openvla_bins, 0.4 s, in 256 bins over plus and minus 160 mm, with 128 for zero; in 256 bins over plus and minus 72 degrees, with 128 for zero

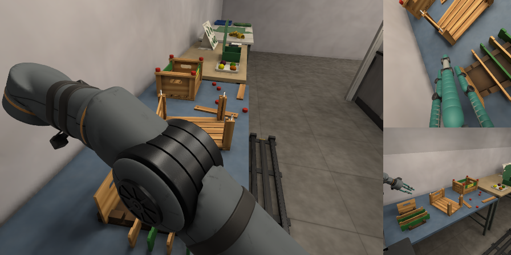R -210 -6 589, 4 14 99, 100 8 -5, 42. Base. Camera 1361, 3 -82 -56

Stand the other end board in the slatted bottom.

128 128 128 128 128 128 83 128 163 128
